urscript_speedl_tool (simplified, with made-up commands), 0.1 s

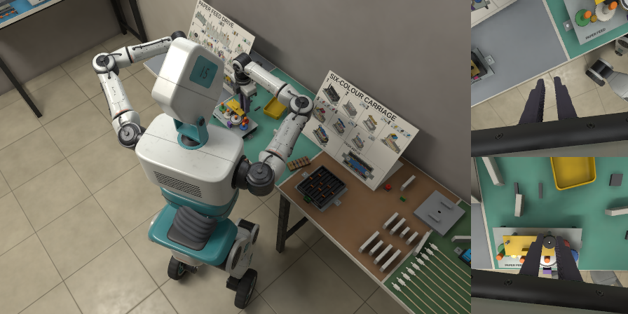R -29 1253 1126, 0 100 0, 54 0 -84, 23. L -273 1213 1221, 0 100 0, 39 0 -92, 19. Base. Camera 2150, -5 82 57, 100 6 0

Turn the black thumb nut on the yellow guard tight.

right: speedl(in_tool([0.005, 0.001, 0.003, 0.00, -0.08, 2.02]), a=5)
right: rq_move(255)
left: speedl(in_tool([0.000, 0.000, 0.000, 0.00, 0.00, 0.00]), a=5)
left: rq_move(218)
set_base([0.000, 0.000, 0.00])
